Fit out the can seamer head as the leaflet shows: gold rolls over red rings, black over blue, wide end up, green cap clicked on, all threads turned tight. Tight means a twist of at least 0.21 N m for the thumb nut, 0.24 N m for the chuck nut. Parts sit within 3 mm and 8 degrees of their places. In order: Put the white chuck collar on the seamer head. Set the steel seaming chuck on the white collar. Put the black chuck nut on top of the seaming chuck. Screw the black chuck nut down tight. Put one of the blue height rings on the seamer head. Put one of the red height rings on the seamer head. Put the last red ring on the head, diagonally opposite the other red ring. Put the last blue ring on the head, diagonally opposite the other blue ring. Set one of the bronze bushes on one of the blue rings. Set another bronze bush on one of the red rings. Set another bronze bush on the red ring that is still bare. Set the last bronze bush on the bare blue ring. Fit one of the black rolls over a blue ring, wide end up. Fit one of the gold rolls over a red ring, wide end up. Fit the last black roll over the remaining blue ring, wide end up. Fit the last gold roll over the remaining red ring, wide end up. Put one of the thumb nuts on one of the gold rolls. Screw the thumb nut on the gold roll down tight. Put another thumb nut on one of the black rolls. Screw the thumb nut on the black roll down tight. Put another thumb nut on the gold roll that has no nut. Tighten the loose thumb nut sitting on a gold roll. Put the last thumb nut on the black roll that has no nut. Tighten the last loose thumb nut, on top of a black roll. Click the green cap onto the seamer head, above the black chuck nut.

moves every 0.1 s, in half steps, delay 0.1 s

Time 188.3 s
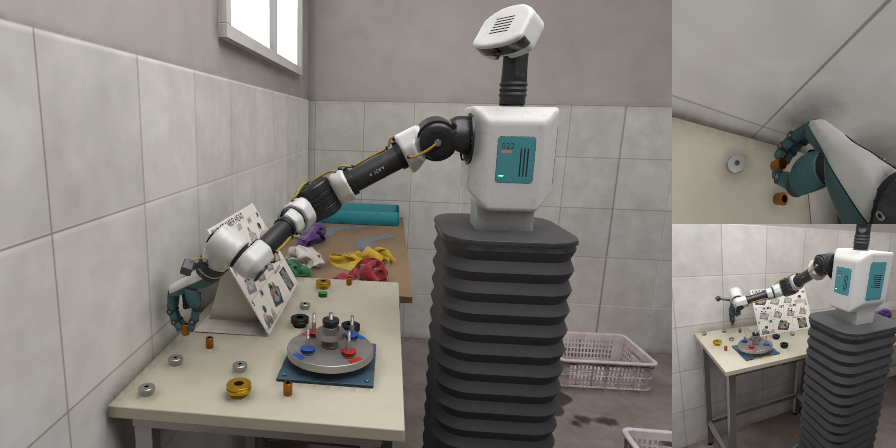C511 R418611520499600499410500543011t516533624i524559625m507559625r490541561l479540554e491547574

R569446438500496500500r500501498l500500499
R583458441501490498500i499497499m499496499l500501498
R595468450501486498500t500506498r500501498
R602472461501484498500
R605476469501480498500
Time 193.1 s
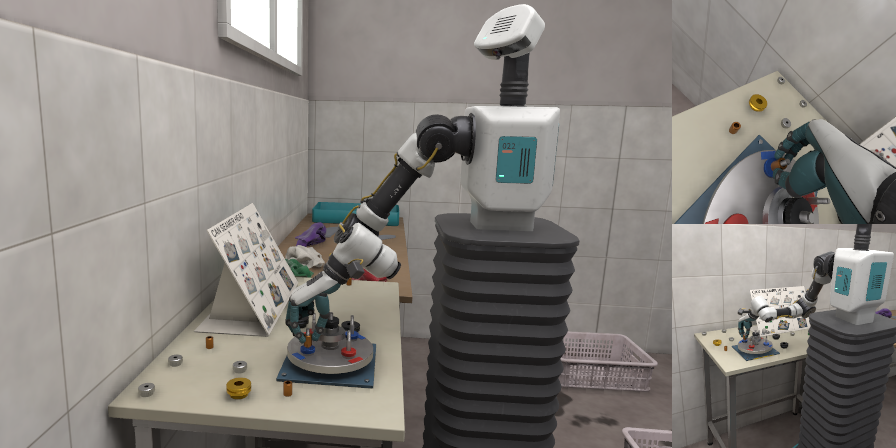C511 R488610503500600500400500492011t514533624i524559625m506559625r490542557l478542552e517574585

hold
hold
Rt500503500i500499500m500498499
Rt500501500i500500501m500499500
Rt500498500i500502500m500502500
Rt500496500i500504500m500504500
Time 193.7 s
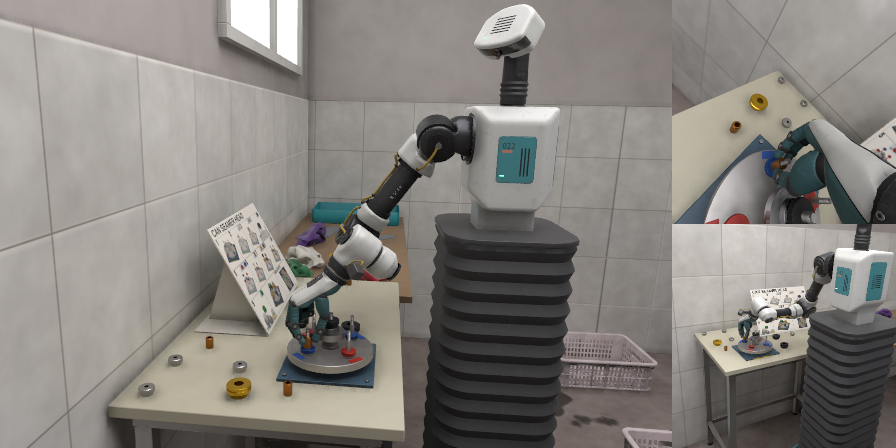C511 R488611503500600499400500491012t514533624i524560626m506560625r490542557l478542552e517574585

Rt500494500i500507500m500507500r500500502l500500502
R501498498i500506500m500507500r500500503l500498504
Rt501497500m500504500r500500504l500499503
Rr499500504l501498504
Rr500500502
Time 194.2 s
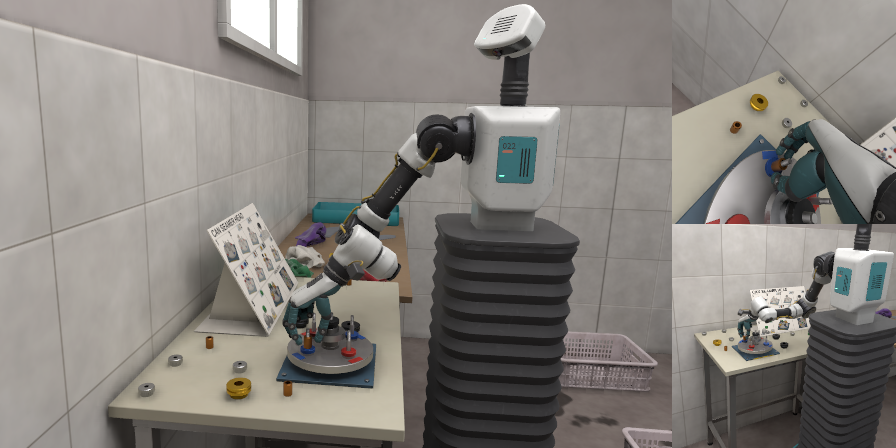C511 R488611502500600499400500491025t515527624i524567625m506568625r490542561l478540555e517574585

Rr500500502l501499503
R503492499m501500500r500500502
R503482499l500500502
R503466499r500499501
R502450497r500499501
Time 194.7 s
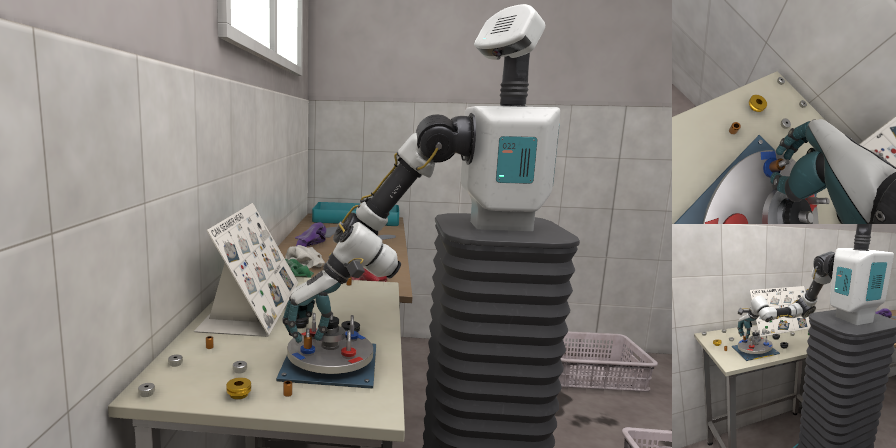C511 R488609503500600499400500492026t515526624i524567625m507568625r490542564l479539559e516573585

R500450488t500499500i500501500m500501500
R495466472501498498500r500499501
R486490448501494498500i500501500
R479512424502492501500
R473522409502492501500
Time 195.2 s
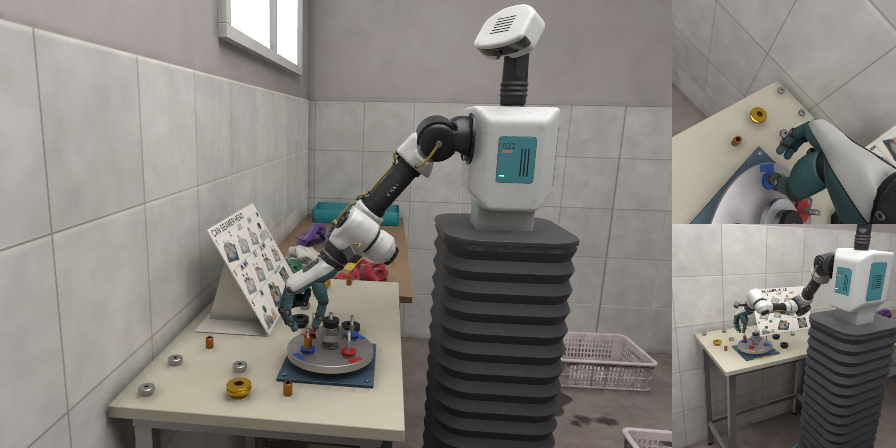C511 R485601496501600500401500489028t515526624i524568625m507568625r490541566l479539560e512571579

R474526407500492500500
R478526425499492502500
R487528454499494502500
R497522477
R499516493
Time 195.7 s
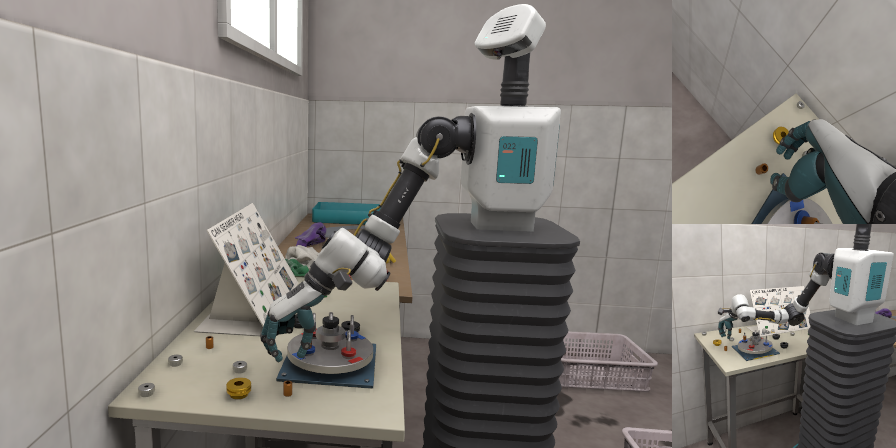C511 R480609478501600501401501483028t515525624i524568625m507569625r490541566l479539560e523578559

R501508498
R502504501
hold
hold
R502496501
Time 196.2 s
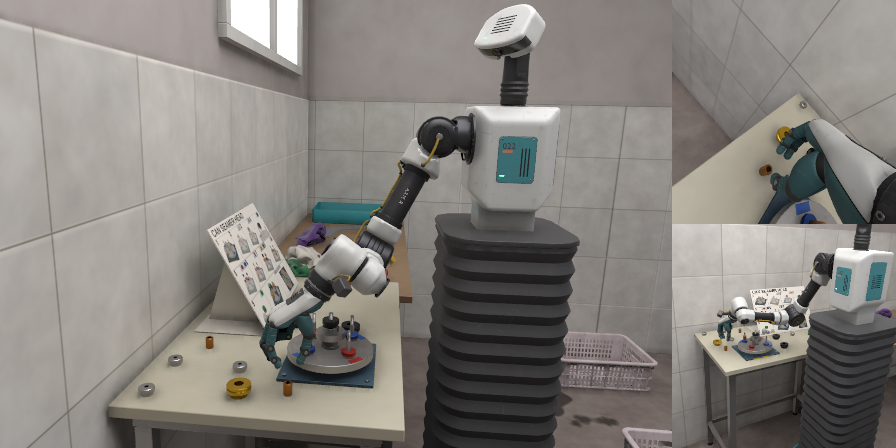C511 R480611478500600500401500483028t515525624i524568625m507568625r490541566l479539560e524579558

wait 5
R502496501
R501494503
hold
R502496501
hold
hold
R502506501
